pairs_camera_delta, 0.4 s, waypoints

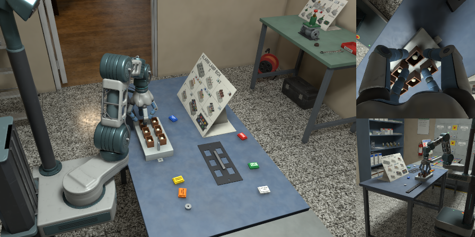R -175 -5 1569, -3 80 60, 95 -17 27, 51, tips 0 -35 157, 36 0 158, 0 35 157, -37 0 158. Base. Camera 1045, 3 -80 -60

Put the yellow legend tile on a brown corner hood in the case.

position x=+0 y=-7 z=-5 rotation rx=-0.1 ry=+0.0 rz=+0.0 grip=+3 thumb thumb_x=+0 thumb_y=-1 thumb_z=+0 index index_x=+0 index_y=+0 index_z=+0 middle middle_x=+0 middle_y=+2 middle_z=+1 ring ring_x=+0 ring_y=+0 ring_z=+0 | base forward=+0 left=+0 turn_left=+0.0
